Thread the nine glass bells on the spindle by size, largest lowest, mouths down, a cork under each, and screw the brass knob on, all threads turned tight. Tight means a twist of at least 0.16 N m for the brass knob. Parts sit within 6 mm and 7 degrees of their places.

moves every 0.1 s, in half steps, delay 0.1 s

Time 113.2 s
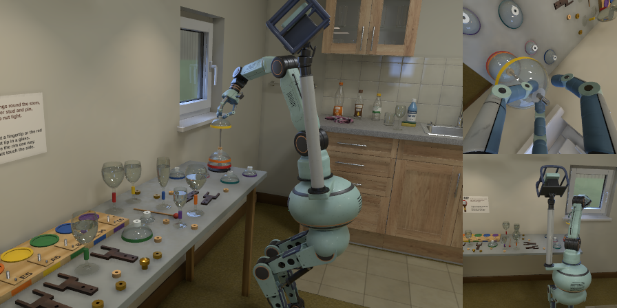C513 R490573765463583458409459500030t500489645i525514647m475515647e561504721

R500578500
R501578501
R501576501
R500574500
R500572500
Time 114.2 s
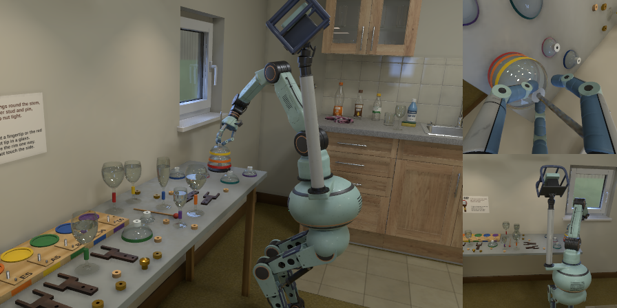C513 R490608765463583458409459500030t500489645i525514647m475515647e554511730

hold
hold
Rt500506500m493504500
hold
Rt500507500
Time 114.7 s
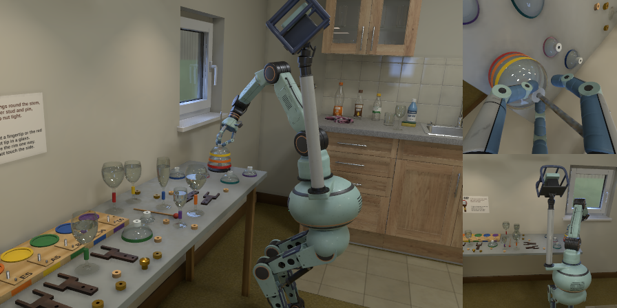C513 R490609766463583459409459500031t500489646i525514647m474516647e554511730

Rt500507499m493504500
Rt500508499m494504500
Rt500507498m496503500
Rt500506497m498501500
Rt500504496
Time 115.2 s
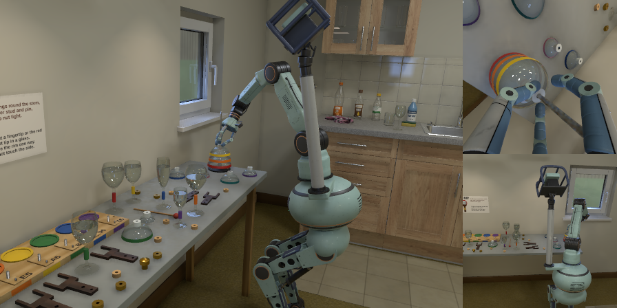C513 R490609765463583458409459500036t500493648i525514647m464521647e554511730

Rt500499497
Rt500497498
Rt500498497
Rt500500498
Rt500503500
